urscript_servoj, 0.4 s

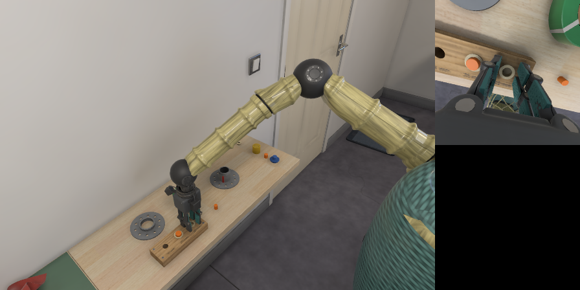R joints 119 -13 53 83 -49 -57 64, 669 308 51, 0 0 -100, 15 -99 0, 33. Torso joints 603. Camera 24 653 919, 64 -48 -60, -62 -78 -4
servoj([2.0825, -0.2214, 0.9192, 1.4449, -0.8521, -0.9886, 1.1198])
rq_move(180)
set_torso([0.603])

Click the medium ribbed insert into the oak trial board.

servoj([2.0947, -0.2174, 0.9248, 1.4483, -0.8445, -0.9952, 1.1169])
